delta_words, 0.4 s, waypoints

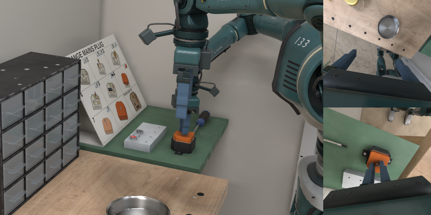R 116 629 1573, 0 100 0, 26 0 -97, 15. L 71 353 1030, 0 100 0, 13 0 99, 110. Base. Camera 694, 2 34 94, 100 -7 0

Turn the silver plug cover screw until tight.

R up 1 tipaway 1 ccw 50 L right 0 B500500500
